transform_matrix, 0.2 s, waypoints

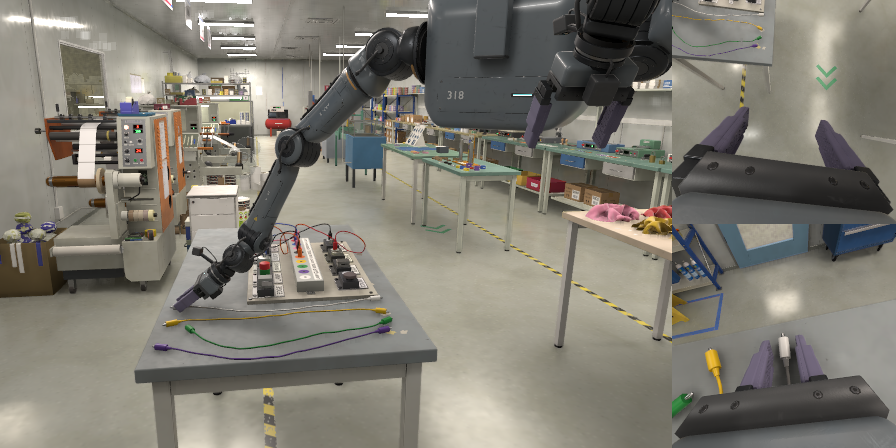R 249 -783 838, 50 -61 -61, -77 -64 0, 33. L 307 182 1352, -41 -29 -87, -57 82 0, 94. Base. Camera 1130 310 1408, -81 -53 -24, -55 84 1
right matrix: 0.391 -0.771 0.503 0.249 -0.473 -0.637 -0.609 -0.783 0.790 0.000 -0.613 0.838; gripper: 0.033
left matrix: -0.710 -0.573 -0.410 0.307 -0.497 0.819 -0.285 0.182 0.499 0.002 -0.866 1.352; gripper: 0.094
base: 0.000 0.000 0.000

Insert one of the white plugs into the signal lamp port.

right matrix: 0.393 -0.771 0.502 0.249 -0.476 -0.637 -0.607 -0.783 0.787 0.000 -0.617 0.836; gripper: 0.000
